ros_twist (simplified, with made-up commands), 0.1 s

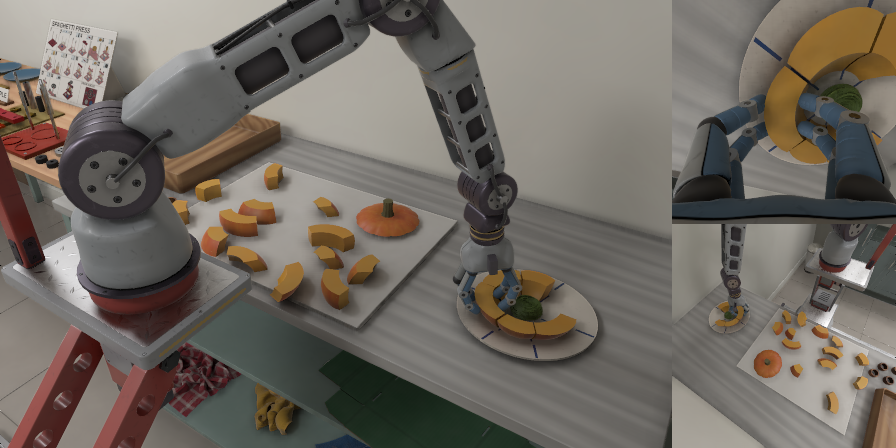R 654 -383 42, 8 -10 -99, 56 -82 13, 32, tips 18 -24 146, 18 24 146, -18 24 146, -18 -23 146. Base. Camera -193 -627 751, 69 49 -54, 57 -82 -2

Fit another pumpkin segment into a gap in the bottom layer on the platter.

twist: {linear: {x: 0.000, y: 0.000, z: 0.000}, angular: {x: 0.00, y: 0.00, z: 0.00}}
gripper: {position: 0.033}
thumb: {thumb_x: 0.000, thumb_y: 0.000, thumb_z: 0.000}
index: {index_x: 0.000, index_y: 0.000, index_z: 0.000}
middle: {middle_x: 0.000, middle_y: 0.000, middle_z: 0.000}
ring: {ring_x: 0.000, ring_y: 0.000, ring_z: 0.000}
cmd_vel: {linear: {x: 0.000, y: 0.000}, angular: {z: 0.00}}
